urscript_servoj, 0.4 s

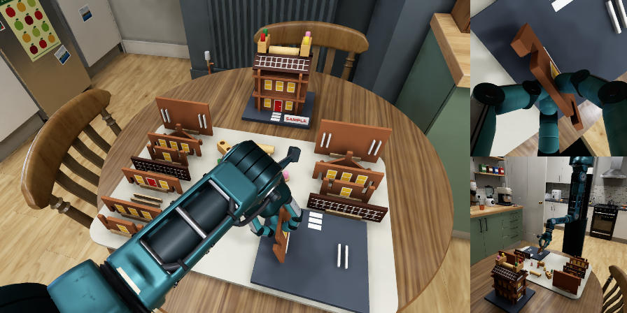R joints 32 -4 95 21 -61 114, 369 -188 96, -2 -30 -95, -92 -36 13, 1, tips 0 -6 149, 13 8 151, -5 3 151. Torso joints 819. Base. Camera 100 -176 588, 66 15 -74, 17 -98 -5
servoj([0.5598, -0.0775, 1.6497, 0.3597, -1.0616, 1.9982])
rq_move(252)
set_thumb([0.000, -0.006, 0.149])
set_index([0.013, 0.008, 0.151])
set_middle([-0.005, 0.003, 0.151])
set_torso([0.819])
set_base([0.000, 0.000, 0.0000])

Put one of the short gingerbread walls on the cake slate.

servoj([0.5510, -0.0547, 1.5802, 0.3558, -1.0422, 2.0091])
rq_move(191)
set_thumb([0.000, 0.019, 0.130])
set_index([-0.024, -0.014, 0.117])
set_middle([0.030, -0.017, 0.115])
set_base([0.000, 0.000, -0.0003])
